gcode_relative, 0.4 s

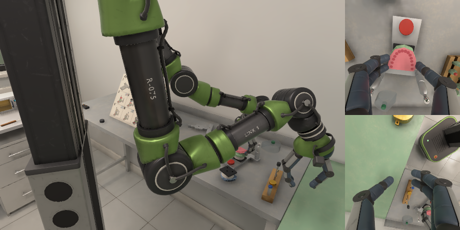R 519 -220 217, 0 0 -100, -86 50 0, 37, tips 0 -27 145, 12 26 147, -12 26 147. L 583 181 64, 2 -3 -100, -44 90 -3, 53, tips 0 36 145, 12 -34 146, -12 -36 147. Base. Camera 47 -609 639, 23 88 -41, 97 -25 0

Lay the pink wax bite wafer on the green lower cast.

T1 G91 G1 X0.0 Y0.0 Z0.0 A0.0 B0.0 C0.0 S36.7
T2 G91 G1 X0.1 Y-0.9 Z-0.3 A0.0 B0.0 C0.0 S51.4
T2 M100 (thumb) 0.0 6.3 0.5
T2 M100 (index) 0.0 -3.8 0.8
T2 M100 (middle) 0.0 -3.6 0.4
